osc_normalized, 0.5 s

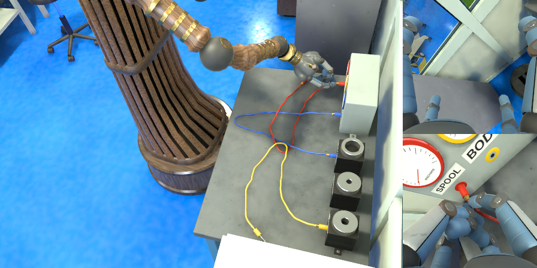R 754 81 56, 80 9 -59, -59 -7 -81, 0, tips 0 19 150, 10 -1 176, 0 -24 109, -4 -1 171. L 576 483 399, 83 5 -56, 5 -100 -1, 195, tips 0 110 179, 110 0 179, 0 -110 179, -110 0 179. Camera 886 -1081 1282, -36 49 -80, 90 41 -15

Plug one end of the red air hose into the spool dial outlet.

[-0.005, -0.003, 0.001, 0.000, 0.000, 0.000, 1.00, 0.000, 0.004, -0.002, 0.153, 0.002, 0.091, 0.000, 0.000, 0.000, -0.176, 0.013, 0.114, -0.006, -0.003, 0.001, 0.000, 0.000, 0.000, -1.00, 0.000, 0.000, 0.000, 0.000, 0.000, 0.000, 0.000, 0.000, 0.000, 0.000, 0.000, 0.000]
